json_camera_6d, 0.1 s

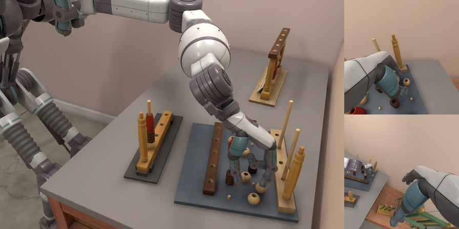R -195 -145 412, 0 82 57, 89 26 -38, 119, tips 21 -14 152, 30 130 154, 6 130 155. L 195 160 742, -5 98 21, -99 -8 11, 22, tips 21 -28 153, 22 -88 155, 8 -54 93. Base. Camera 627, 0 -82 -57
{"right": {"position": [-0.195, -0.145, 0.412], "rotation": [0.464, -0.504, 0.729, 0.886, 0.264, -0.382], "gripper": 0.119, "thumb": [0.021, -0.014, 0.152], "index": [0.030, 0.130, 0.154], "middle": [0.006, 0.130, 0.155]}, "left": {"position": [0.195, 0.160, 0.742], "rotation": [-0.125, 0.206, -0.971, -0.991, -0.075, 0.112], "gripper": 0.022, "thumb": [0.021, -0.028, 0.153], "index": [0.022, -0.088, 0.155], "middle": [0.008, -0.054, 0.093]}, "base": [0.000, 0.000, 0.000]}

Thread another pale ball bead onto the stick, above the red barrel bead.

{"right": {"position": [-0.195, -0.145, 0.412], "rotation": [0.464, -0.504, 0.729, 0.886, 0.264, -0.382], "gripper": 0.119, "thumb": [0.021, -0.014, 0.152], "index": [0.030, 0.130, 0.154], "middle": [0.006, 0.130, 0.155]}, "left": {"position": [0.197, 0.164, 0.742], "rotation": [-0.125, 0.205, -0.971, -0.991, -0.076, 0.112], "gripper": 0.022, "thumb": [0.021, -0.029, 0.153], "index": [0.022, -0.087, 0.155], "middle": [0.008, -0.054, 0.092]}, "base": [0.000, 0.000, 0.000]}
